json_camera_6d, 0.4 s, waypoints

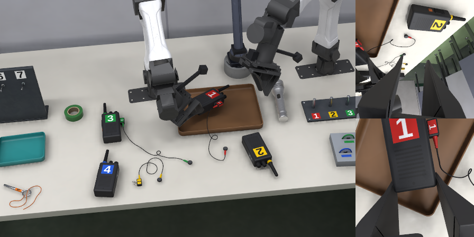R 56 -43 1895, 41 44 80, 63 50 -60, 58. L 261 -86 1784, -29 89 34, 36 44 -82, 34. Camera 1406, -5 -70 -72
{"right": {"position": [0.056, -0.043, 1.895], "rotation": [0.661, -0.747, 0.075, 0.629, 0.497, -0.597], "gripper": 0.058}, "left": {"position": [0.261, -0.086, 1.784], "rotation": [0.883, 0.117, 0.454, 0.364, 0.438, -0.822], "gripper": 0.034}}

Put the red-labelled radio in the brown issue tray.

{"right": {"position": [0.060, -0.023, 1.932], "rotation": [0.699, -0.715, -0.007, 0.576, 0.568, -0.588], "gripper": 0.048}, "left": {"position": [0.261, -0.086, 1.784], "rotation": [0.883, 0.117, 0.454, 0.364, 0.438, -0.822], "gripper": 0.034}}
